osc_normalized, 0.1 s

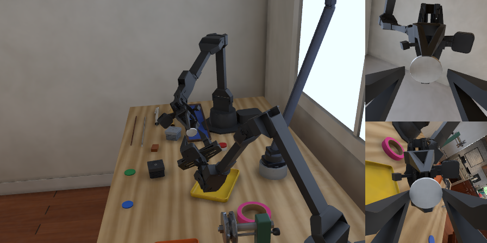R 291 -56 187, 0 95 -32, 50 27 82, 37. L 289 -32 182, 9 -88 46, 87 -15 -46, 50. Camera 456 1008 689, -12 -91 -40, -99 16 -6

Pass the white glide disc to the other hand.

[0.000, 0.000, 0.000, 0.000, 0.000, 0.000, -0.06, -0.001, -0.003, 0.005, -0.002, -0.010, 0.000, -0.52]
